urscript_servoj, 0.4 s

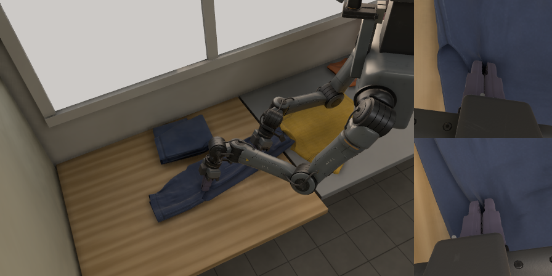R joints 20 -5 -41 89 -41 -70 49, 460 156 23, 34 41 -85, 62 -77 -12, 6. L joints 27 15 -18 78 33 -90 14, 615 354 21, 24 31 -92, 59 -80 -12, 5. Torso joints 403. Base. Camera 202 1236 1355, 27 -63 -73, -95 -30 -9
servoj([0.3434, -0.0871, -0.7202, 1.5537, -0.7157, -1.2197, 0.8621]) # right
rq_move(238) # right
servoj([0.4767, 0.2576, -0.3149, 1.3549, 0.5750, -1.5785, 0.2431]) # left
rq_move(241) # left
set_torso([0.403])
set_base([0.000, 0.000, 0.0000])

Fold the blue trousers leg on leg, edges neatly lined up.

servoj([0.3441, -0.0866, -0.7183, 1.5519, -0.7172, -1.2219, 0.8616]) # right
rq_move(237) # right
servoj([0.4755, 0.2542, -0.3113, 1.3545, 0.5741, -1.5781, 0.2421]) # left
rq_move(255) # left
set_base([0.000, 0.000, -0.0003])
